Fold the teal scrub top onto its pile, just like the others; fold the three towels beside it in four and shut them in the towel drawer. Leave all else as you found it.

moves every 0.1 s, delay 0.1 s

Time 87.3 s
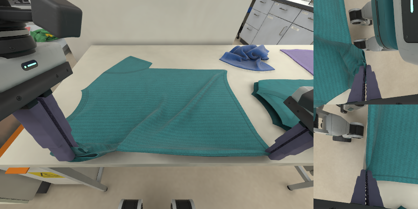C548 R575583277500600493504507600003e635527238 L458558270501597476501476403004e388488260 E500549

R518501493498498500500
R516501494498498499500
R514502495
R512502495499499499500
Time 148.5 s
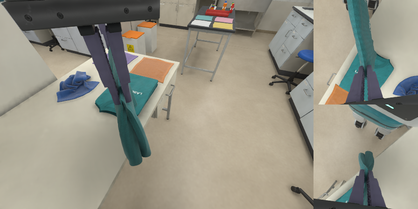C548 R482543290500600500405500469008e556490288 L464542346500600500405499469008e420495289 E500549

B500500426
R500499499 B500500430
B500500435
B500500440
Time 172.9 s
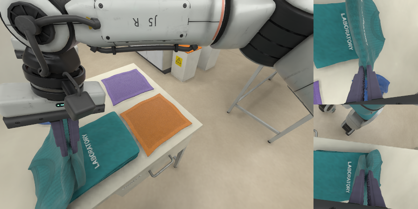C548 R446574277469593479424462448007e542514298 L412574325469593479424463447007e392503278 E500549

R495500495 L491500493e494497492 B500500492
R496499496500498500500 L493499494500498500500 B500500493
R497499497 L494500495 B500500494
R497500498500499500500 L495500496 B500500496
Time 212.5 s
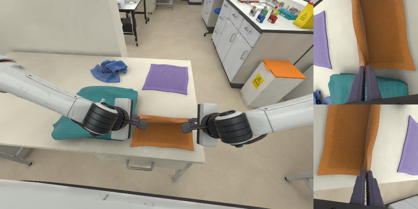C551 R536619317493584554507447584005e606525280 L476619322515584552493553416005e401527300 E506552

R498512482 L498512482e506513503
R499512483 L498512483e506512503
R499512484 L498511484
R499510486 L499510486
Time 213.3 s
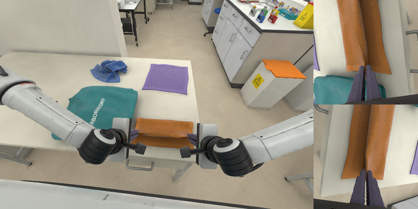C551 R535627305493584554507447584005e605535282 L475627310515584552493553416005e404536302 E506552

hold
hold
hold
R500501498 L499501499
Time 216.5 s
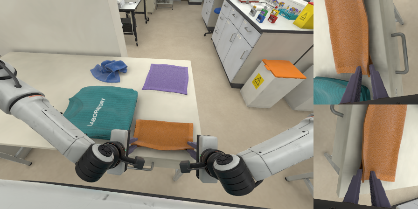C551 R534632296493586551507450586020e605544282 L474632300515586549493550414020e405543302 E506552

R499501489495500500500 L499501488495500501500
R499501489494500501500 L500501488494500500500
R499501489494500501500e500494500 L499501489494500500500
R499501492495500500500 L499500492494500501500
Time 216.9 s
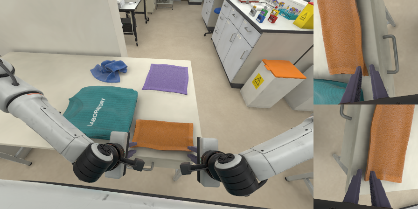C551 R534632291493590543507457590020e605543281 L474632295514590541493543410020e405542303 E506552

R500500495495500500500 L499500495495500501500
R500496499494500500500 L500497499495500500500
R500492500494500501500 L500492501494500500500
R500486502494500501500 L500486502494500501500
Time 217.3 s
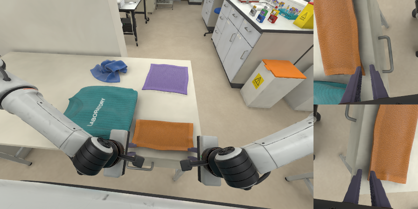C551 R534631289492593535507466594020e606538281 L474631294514593533492534406020e403537302 E506552

R501481503494500500500 L500481503494500501500
R501478503494500500500 L501477503494500500500e494472495
R500476503495500501500 L500476503495500500500e493472494
R500477503495500501500 L500477503495500501500e493479493
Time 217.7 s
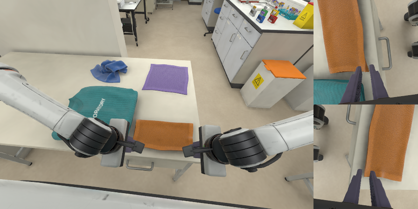C551 R534623290492596527507473596020e608531279 L474623295513596526492527404020e401530300 E506552

R500479503495500500500 L500479503495500501500e494483493
R500484503 L500484503497500500500e494486494
R500489501498500500500 L500490501498500500500
R500495500 L500495500
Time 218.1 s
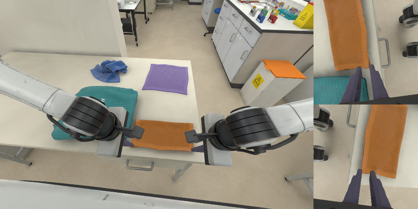C551 R534615291491597522507479597020e610522276 L474615296512597520492521403020e398521297 E506552

hold
hold
hold
hold
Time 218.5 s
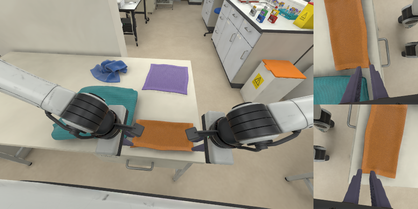C551 R534614291491597521508479598020e610522276 L474614296512597520492521402020e397520297 E506552

hold
B501500500
B502500500
B504500501
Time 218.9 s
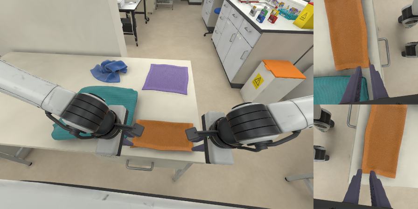C551 R534614291491597521508479598020e610522276 L474614296512597520492521402020e397520297 E506552

B505500501
B507500501
B508500501
B509500502
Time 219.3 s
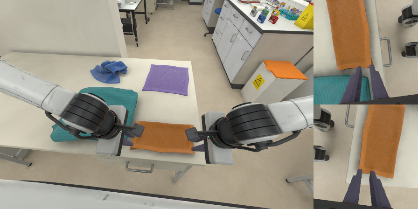C551 R534614291491597521508479598020e610522275 L474614296512597520492521402020e398520297 E506552

B509500502
B510500502
B510500502
B510500502
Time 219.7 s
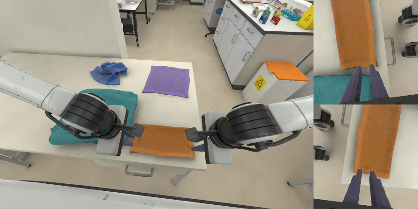C551 R534614291491597521508479598020e610522275 L474614296512597520492521402020e398520296 E506552

B510500501
B509500501
B508500502
B508500502
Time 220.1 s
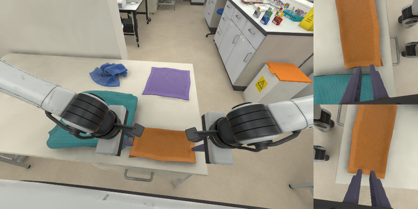C551 R534614291491597521508479598020e610522276 L474614296512597520492521402020e397520297 E506552

B507500501
B505500501
B504500501
hold
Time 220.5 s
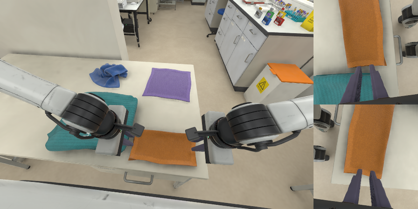C551 R534614291491597521508479598020e610522276 L474614296512597520492521402020e397520297 E506552

hold
hold
hold
hold
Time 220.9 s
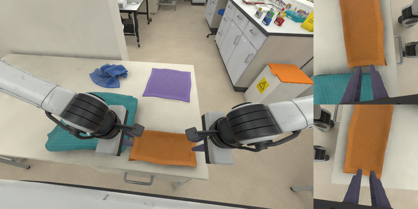C551 R534614291491597521508479598020e610522276 L474614296512597520492521402020e397520297 E506552

hold
hold
hold
hold
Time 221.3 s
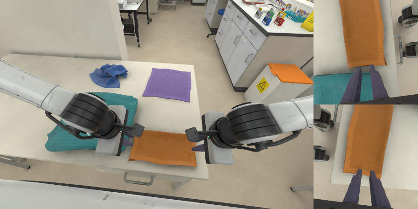C551 R534614291491597521508479598020e610522276 L474614296512597520492521402020e397520297 E506552

hold
hold
hold
hold
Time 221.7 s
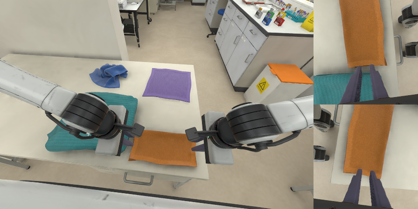C551 R534614291491597521508479598020e610522276 L474614296512597520492521402020e397520297 E506552

hold
hold
hold
hold
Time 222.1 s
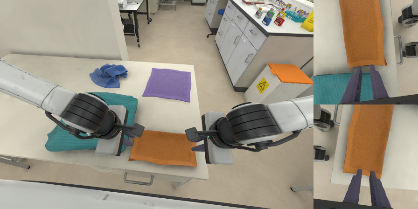C551 R534614291491597521508479598020e610522276 L474614296512597520492521402020e397520297 E506552

hold
R500500501500500500513 L500500501500500500513
R500500504 L500500504
R501499508 L501499508
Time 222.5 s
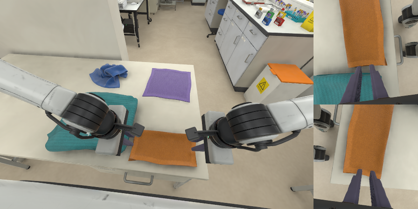C551 R534614292491597521508479598020e610522276 L474614296512597520492521402020e397520297 E506552

R502499515 L502499516
R502499522499501500500 L503499523
R503499528 L504499530499500500500
R503499533499501500500 L504499535499501500500
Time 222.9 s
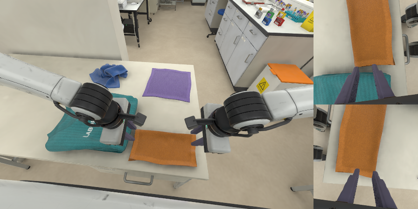C551 R535613301491598520508480598033e610521276 L475613306512597519492520402033e397520297 E506552

R504499537499501501500e496498503 L504500540499501500500e506498503
R504500541499501501500 L505500543499500500500
R505501543499502500500 L506501546499500500500
R505502544499502500500 L506502547499501500500
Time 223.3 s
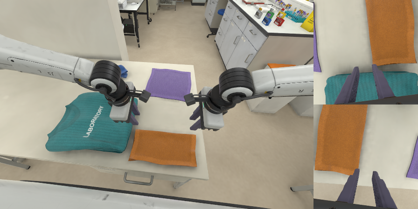C551 R536613316491598518510482598033e609521277 L477613322512598517491518402033e400520298 E506552

R504503545499501500500 L505503548499501500500
R504504545499501501500 L505504548499500500500
R504506543498501501500 L505505547499500500500
R505508541498501500500 L505507544498500500500
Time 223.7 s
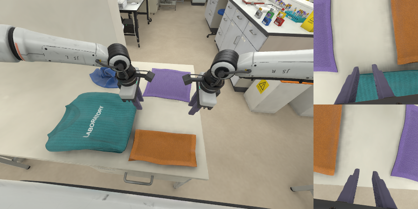C551 R538615338490598515512486598033e602526284 L480615345512598513490515402033e409525304 E506552

R504509538499501500500 L504510541498500500500
R504511534499501500500 L503512538499500500500
R503512530498501500500 L503512534499500501500
R502513526498501500500 L503513530499500501500
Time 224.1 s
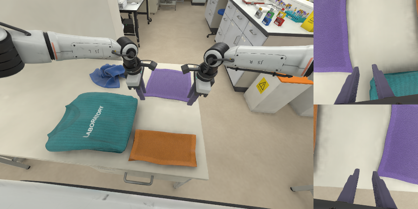C551 R540619351491599512513489599033e595531288 L481619360512599510490511401033e417530307 E506552

R502513522499501500500 L502513526499500500500
R502512519499501500500 L501512522499500500500
R501511515 L501511517499499500500
R501510511499500500500 L501510513499499500500
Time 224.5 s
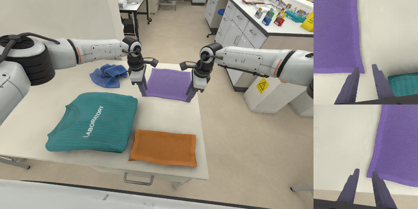C551 R540625360490599509515493599033e586537292 L482625371511599507490508401033e428537309 E506552

R501507508 L500507509
R501505505 L500504506500500500500
hold
R500500501500501500500
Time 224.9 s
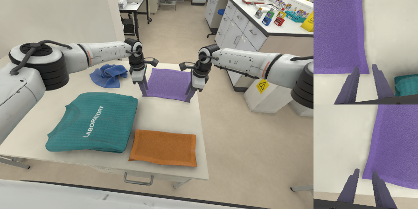C551 R541628363490599508514493599033e581540294 L483628374511599505490507401033e435542310 E506552

hold
hold
R500501500 L500501501
R500503500 L500503501
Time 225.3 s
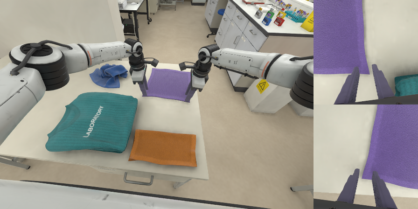C551 R541628363490599508515494599033e581540294 L482628374511599506490507401033e435542310 E506552

R500505500 L500505501
R500507501 L499507501
R500508501 L499508501
R500509500 L499509501
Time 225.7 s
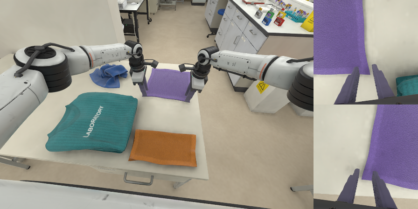C551 R541630364490599508515494599033e581542294 L482630374511599506490507401033e435543310 E506552

R500509501 L500509501
R500509501 L500509501
R499508501 L499508501
R500507501 L499507501
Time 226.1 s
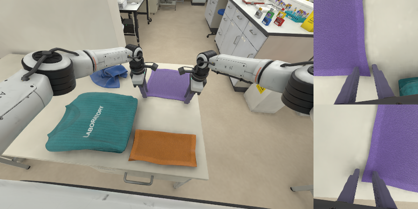C551 R541634364490599508515494599033e579544294 L482634375511599506490507401033e437546309 E506552

R500505501 L499505501
R500503500 L500504501
hold
R500502500
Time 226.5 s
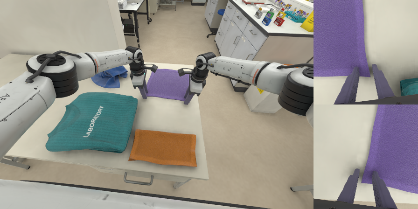C551 R541636364490599508515493599033e578545295 L482636376511599506490507401033e438547309 E506552

hold
hold
R500502501500500500489 L500502501500500500489
R500502502 L500502503
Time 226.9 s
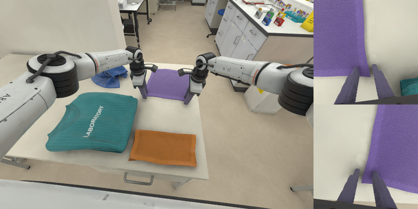C551 R541636364490599508515493599033e578545295 L482636375511599506490507401033e438547309 E506552

R500502503 L500502504
R501502503 L500502503
L500502502
hold
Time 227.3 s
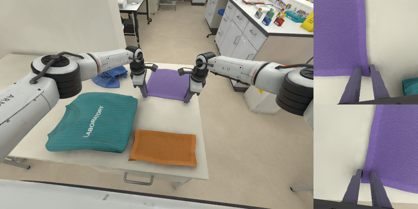C551 R541636366490599509515493599022e577546295 L482636377511599506490507401022e440548309 E506552

hold
hold
hold
R500502501499500500490 L500502501500500500490
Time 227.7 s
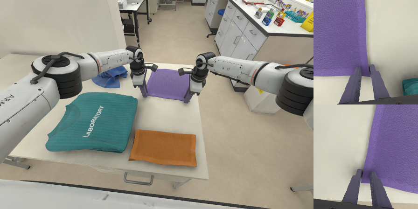C551 R541636366490599509515493599022e577546295 L482636377511599506490507401022e440548309 E506552

R500502502 L500502502
R500502503 L500502503
R501502503
L500502501
